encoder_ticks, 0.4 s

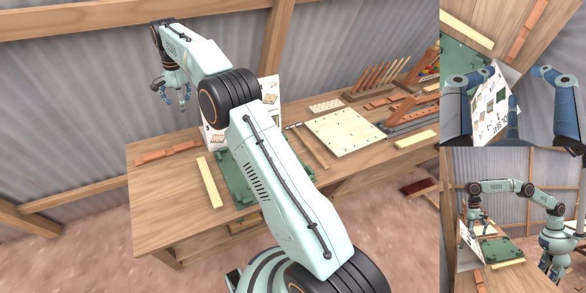R joints -10 54 36 0 85 8, 666 118 1076, -1 1 -100, 100 3 -1, 69, tips 0 -43 147, 37 21 147, -37 21 147. Torso joints 313. Base. Head -21 51. Camera 40 183 1559, 58 -22 -78, -35 -94 0
1934,2667,2456,2043,3017,2140,69,0,-43,147,37,21,147,-37,21,147,313,0,0,2048,1813,2633

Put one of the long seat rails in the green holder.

1934,2665,2460,2043,3016,2140,69,0,-43,147,37,21,147,-37,21,147,313,3,7,2048,1813,2633
